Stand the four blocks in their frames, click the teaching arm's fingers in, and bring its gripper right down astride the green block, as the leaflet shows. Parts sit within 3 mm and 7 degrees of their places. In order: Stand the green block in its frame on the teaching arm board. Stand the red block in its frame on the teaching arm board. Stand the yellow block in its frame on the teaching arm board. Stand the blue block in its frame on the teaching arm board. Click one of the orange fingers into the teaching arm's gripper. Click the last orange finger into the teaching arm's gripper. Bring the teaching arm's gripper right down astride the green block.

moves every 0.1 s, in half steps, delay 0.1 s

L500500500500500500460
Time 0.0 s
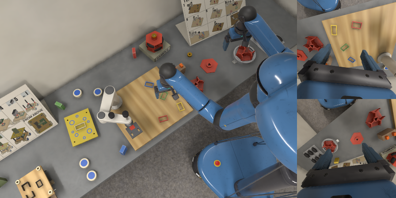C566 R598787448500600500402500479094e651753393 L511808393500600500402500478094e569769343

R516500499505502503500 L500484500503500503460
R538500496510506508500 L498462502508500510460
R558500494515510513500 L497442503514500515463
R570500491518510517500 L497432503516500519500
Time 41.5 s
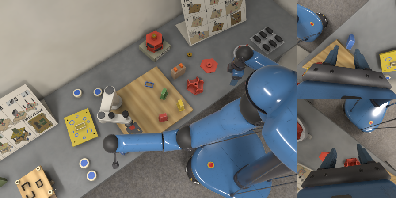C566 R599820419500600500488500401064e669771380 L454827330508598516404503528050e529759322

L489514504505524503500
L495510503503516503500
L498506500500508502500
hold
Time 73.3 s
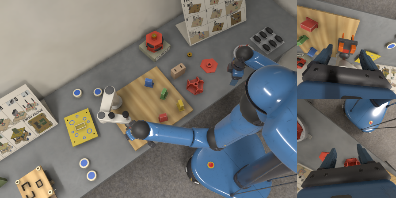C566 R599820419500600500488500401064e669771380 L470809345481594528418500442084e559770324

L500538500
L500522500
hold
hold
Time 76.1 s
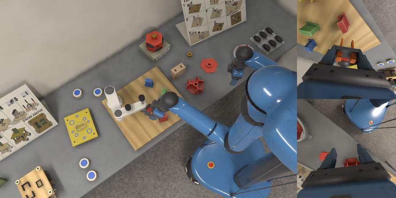C566 R599820419500600500488500401064e669771380 L495816374468594512464499407062e577771320

L522500581502464500500
L516500583502464500500
L510500584502464500500
L504500585502464500500
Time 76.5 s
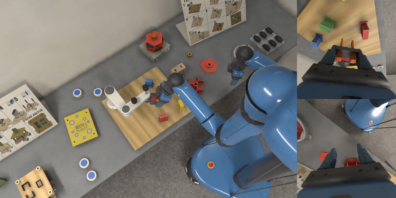C566 R600820419500600500488500401064e669771380 L499816389466594503489499401062e569771329

L498500584502464500500
L492500577502466500500
L490500570502470500500
L498498546502482500500
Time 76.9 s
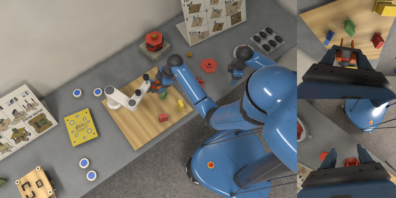C566 R600820419500600500488500401064e669771380 L499816410466594492521499402062e560767346

L506498519502498498500
L520498490502516498500
L534498468502530498500
L537498455502536500500
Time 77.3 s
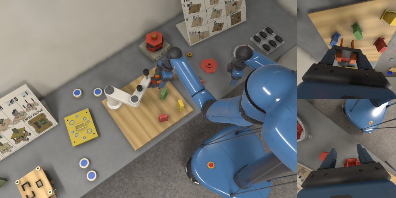C566 R599820420500600500488500401064e669771380 L501816415466594491524499403062e559765350

L537498451502538500500
L531500452502538500500
L526500451502536500500
L524500448502536500500
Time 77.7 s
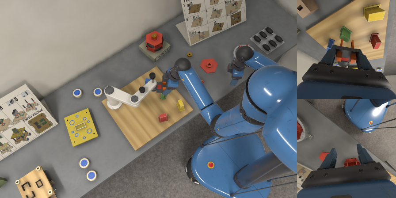C566 R600820419500600500488500401064e669771380 L509816405465594501495499400062e567770335

L519500447502536500500
L516500450500534500500
L511500455500528500500
L508500470
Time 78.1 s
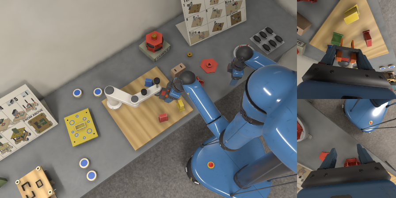C566 R599820419500600500488500401064e669771380 L513816394467594511468499405062e575771321

L505500487500498500500
L503500503500482500500
L503500514500468500500
L504500520500462500500
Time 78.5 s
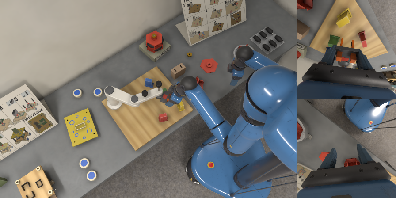C566 R600820419500600500488500401064e669771380 L514816390467594511467499406062e577771318

L502500518500462500500
L500500518502462500500
L500500518502462500500
L498500519502462500500
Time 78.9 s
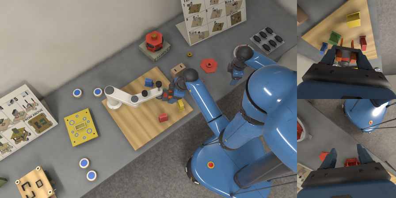C566 R600820419500600500488500401064e669771380 L515816394465594501496499400062e573771324

L496500519502462500500
L494500520502462500500
L494500518502462500500
L494500518502464500500
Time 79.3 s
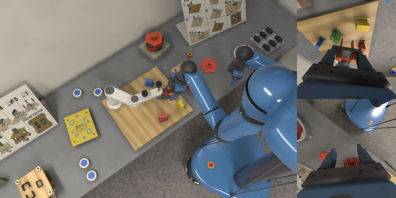C566 R600820419500600500488500401064e669771380 L515816398466594492521499402062e569770332

L492500518502464500500
L489500517502462500500
L489500515502462500500
L487500515502464500500
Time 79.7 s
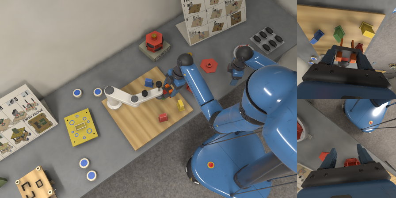C566 R600820419500600500488500401064e669771380 L514816402470594483549499413062e565769341

L487500515502464500500
L486500513502462500500
L484500512502464500500
L484500510502464500500
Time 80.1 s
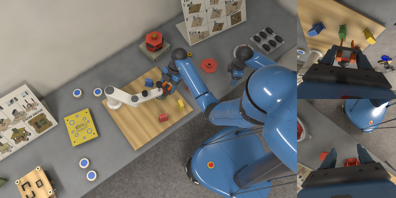C566 R600820419500600500488500401064e669771380 L511816405477594473575500433062e560766350

L486500509502466500500
L487500507502474500500
L491500504502482500500
L495500503502492500500
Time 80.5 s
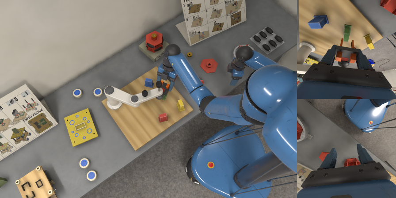C566 R599820419500600500488500401064e669771380 L508816407484594468589500454062e556763356

hold
L500500500
hold
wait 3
L500520500
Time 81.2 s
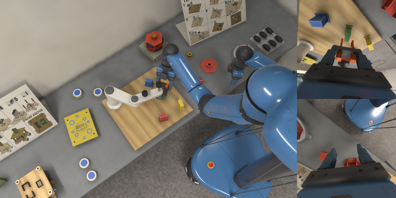C566 R599820419500600500488500401064e669771380 L507816408485594468591500458062e555762357

L500540502502502500500
L500552500
L500552500
L500544500
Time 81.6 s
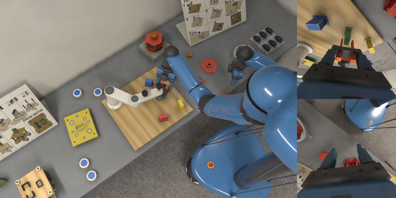C566 R600820419500600500488500401064e669771380 L507822408485594468590500457062e555762357

L500532498
L500520498
hold
hold
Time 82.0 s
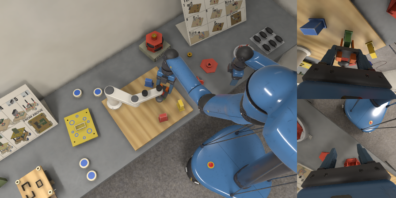C566 R600820419500600500488500401064e669771380 L507827408485594468590500457062e554761358

hold
hold
L500508498
L500504498502500500528
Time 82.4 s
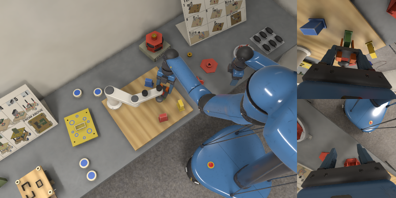C566 R600820419500600500488500401064e669771380 L507827408485594468590500457062e554761358

L498502498
hold
hold
hold
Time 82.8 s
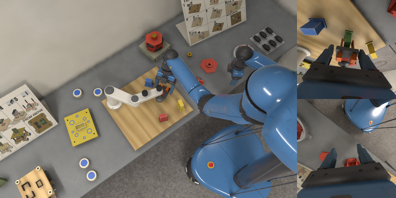C566 R599820419500600500488500401064e669771380 L507827408485594468590500457077e554762357

hold
hold
hold
L500480500
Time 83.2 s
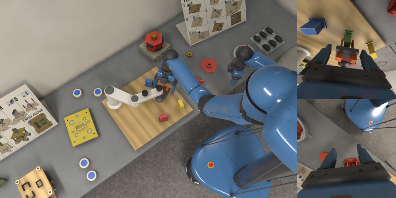C566 R599820419500600500488500401064e669771380 L507827408485594469590500457090e555762357

L502460500
L502450500
L502450500
L501456504500500502500
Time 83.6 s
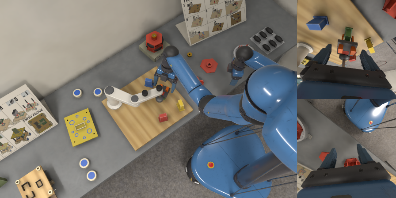C566 R599820419500600500488500401064e669771380 L507818408485594469590500457090e555762356

L505464513502500502500
L516464535507500503500
L522460557511500506500
L528462564512500508500
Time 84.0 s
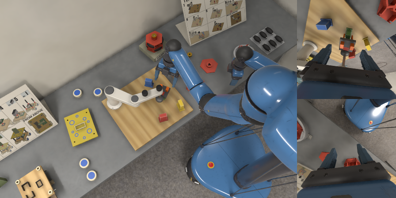C566 R599820419500600500488500401064e669771380 L509810414483595473590504457090e555762358

L528464564511500506500
L521472549509500504500
L513482532507500503500
L507492515
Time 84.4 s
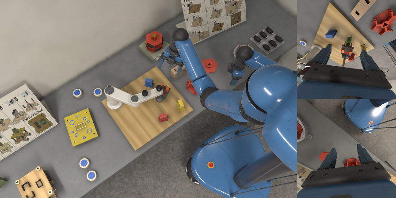C566 R600820420500600500488500401064e669771380 L515803426479596480590511457090e557759364

hold
hold
hold
hold
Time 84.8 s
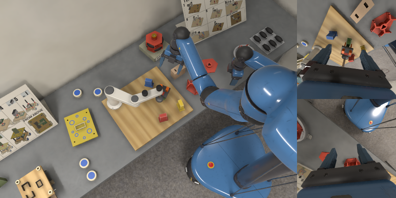C566 R599820419500600500488500401064e669771380 L515802427479596481590512457090e557759365

hold
hold
hold
hold
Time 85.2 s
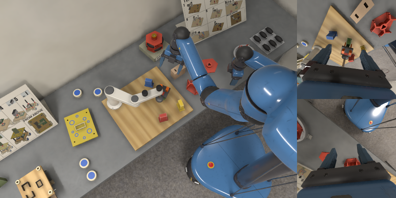C566 R599820419500600500488500401064e669771380 L515802427479596481590512457090e557759365

hold
hold
hold
hold
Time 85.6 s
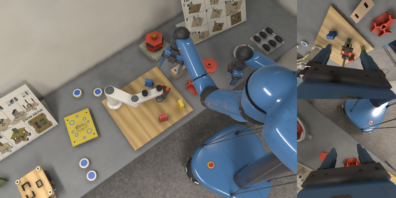C566 R599820419500600500488500401064e669771380 L515802427479596481590512457090e557759365

done
